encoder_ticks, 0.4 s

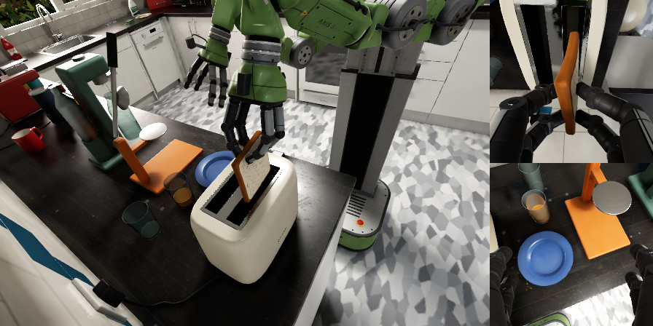R joints 22 -22 85 76 132 132 -142, 523 -378 252, 53 -21 -82, -33 -94 3, 126, tips 18 -74 147, 18 74 147, -18 74 147, -18 -74 147. L joints -27 61 30 28 128 120 73, 723 -72 299, 42 0 -91, 0 100 0, 6, tips 18 10 146, 18 -11 147, -18 -11 146, -18 10 147. Torso joints 774. Camera 970 132 587, -53 -48 -70, -55 82 -15
2302,1803,3014,2913,3552,3546,434,126,18,-74,147,18,74,147,-18,74,147,-18,-74,147,1744,2745,2389,2371,3507,3411,2874,6,18,10,146,18,-11,147,-18,-11,146,-18,10,147,774

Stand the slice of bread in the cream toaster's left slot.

2302,1803,3014,2913,3552,3546,434,126,18,-74,147,18,74,147,-18,74,147,-18,-74,147,1743,2728,2388,2383,3512,3402,2881,5,18,10,146,18,-11,147,-18,-10,146,-18,9,146,774
